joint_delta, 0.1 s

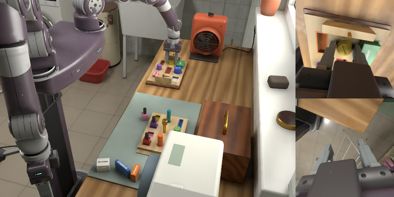R joints 58 29 28 109 1 14 -94, 236 -466 1062, 1 0 -100, 56 -83 0, 60. L joints 57 83 10 51 0 36 34, 332 610 893, 0 0 -100, 100 2 0, 43. Torso joints 918. Base. Camera 635 -853 1722, -23 77 -60, 95 30 1

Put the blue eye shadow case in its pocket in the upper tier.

R453507505500496487596500 L500451516542499492475500 B500500500
